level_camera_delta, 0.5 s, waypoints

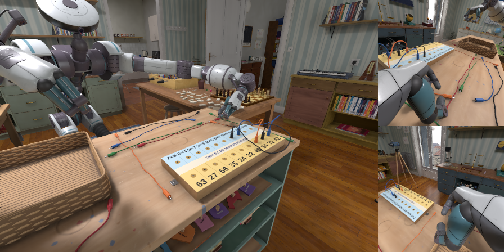R -259 130 379, 28 88 39, 81 0 -58, 11, tips 24 36 133, 26 81 135, 8 54 93. L 157 335 860, -64 76 6, 7 -2 100, 11, tips 24 -36 134, 26 -81 135, 8 -54 92. Camera 372, -1 41 91, 100 2 0

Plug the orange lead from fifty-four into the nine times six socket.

R499500501500500500499t500500500i500500500m500500500 L466538493499499499501t500500500i500500500m500500500
